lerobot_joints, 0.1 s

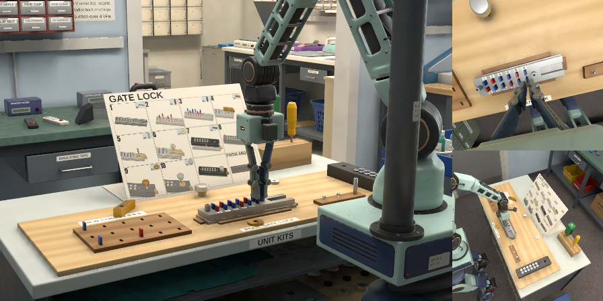R joints -39 19 -27 125 14 39 2, 399 100 951, 0 0 -100, 0 -100 0, 8. Torso joints 376. Base. Camera -841 912 1395, 84 -49 -23, -50 -86 0
{"j1.pos": -38.9, "j2.pos": 18.8, "j3.pos": -26.8, "j4.pos": 124.7, "j5.pos": 13.5, "j6.pos": 39.0, "j7.pos": 2.5, "grip.pos": 6, "t1.pos": 375.8, "forward.pos": 0.0, "left.pos": 0.0, "turn_left.pos": 0.0}

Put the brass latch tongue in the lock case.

{"j1.pos": -41.3, "j2.pos": 19.0, "j3.pos": -27.4, "j4.pos": 120.9, "j5.pos": 12.9, "j6.pos": 42.7, "j7.pos": 8.4, "grip.pos": 7, "t1.pos": 375.8, "forward.pos": -0.1, "left.pos": 0.1, "turn_left.pos": 0.0}
